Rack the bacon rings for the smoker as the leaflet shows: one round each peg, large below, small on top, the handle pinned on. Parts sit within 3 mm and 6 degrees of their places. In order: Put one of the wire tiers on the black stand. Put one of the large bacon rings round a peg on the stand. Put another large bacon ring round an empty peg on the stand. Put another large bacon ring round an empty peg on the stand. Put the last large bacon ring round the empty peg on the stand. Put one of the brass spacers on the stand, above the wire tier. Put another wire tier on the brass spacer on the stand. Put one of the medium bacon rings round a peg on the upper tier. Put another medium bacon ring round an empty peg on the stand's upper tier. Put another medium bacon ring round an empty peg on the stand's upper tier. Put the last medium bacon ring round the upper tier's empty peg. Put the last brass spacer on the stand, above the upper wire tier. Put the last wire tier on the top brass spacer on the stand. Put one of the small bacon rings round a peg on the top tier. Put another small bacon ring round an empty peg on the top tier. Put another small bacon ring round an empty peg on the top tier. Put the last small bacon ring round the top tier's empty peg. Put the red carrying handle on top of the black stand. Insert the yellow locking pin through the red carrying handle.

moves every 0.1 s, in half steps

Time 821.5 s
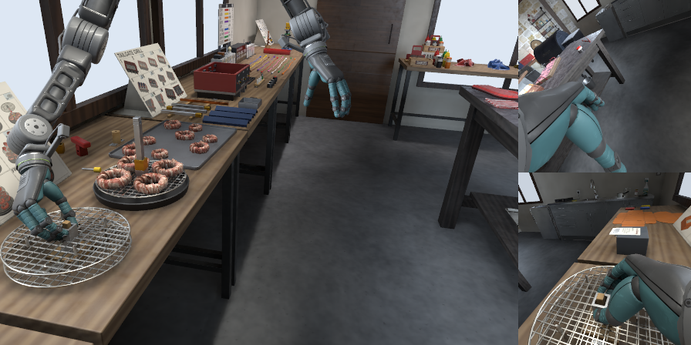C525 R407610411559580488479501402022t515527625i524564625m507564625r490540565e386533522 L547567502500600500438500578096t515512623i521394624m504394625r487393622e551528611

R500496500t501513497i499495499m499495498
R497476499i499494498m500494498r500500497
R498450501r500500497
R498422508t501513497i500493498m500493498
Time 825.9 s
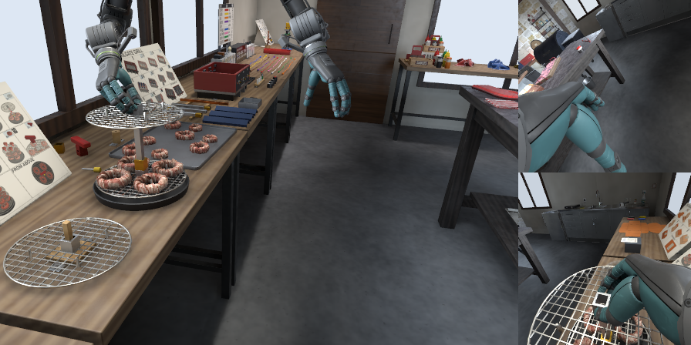C525 R424568487558580487479499402021t515528624i523564625m506564626r490544555e380524606 L547567502500600500438500578096t515512623i521394624m504394625r487393622e551528611

R500534500e474496489
R500546500e465494482
R498566501e458494475
R498580501e471502474
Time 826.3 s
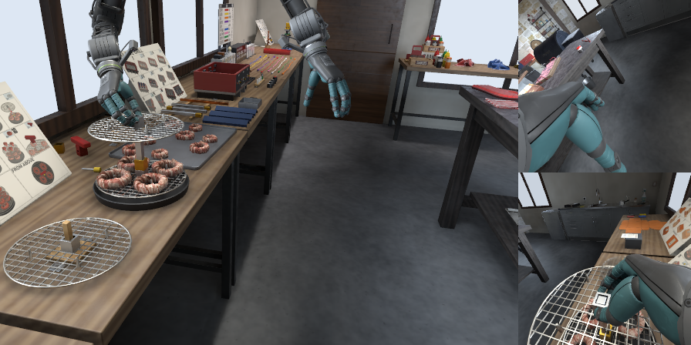C525 R425578487559580487479499402021t515528624i523564625m506564626r490544555e373523603 L547567502500600500438500578096t515512623i521394624m504394625r487393622e551528611

R500588500e491512475
R501584502
R500566500
R500546500m500491496
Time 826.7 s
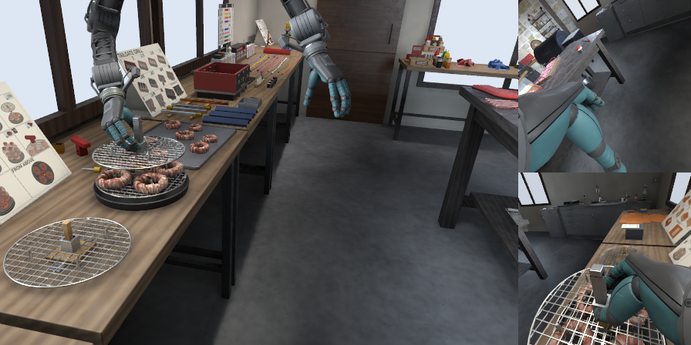C525 R425595488559580487479499402021t515528624i523564625m506564626r490544555e372526598 L547567502500600500438500578096t515512623i521394624m504394625r487393622e551528611

R500524500
hold
hold
hold
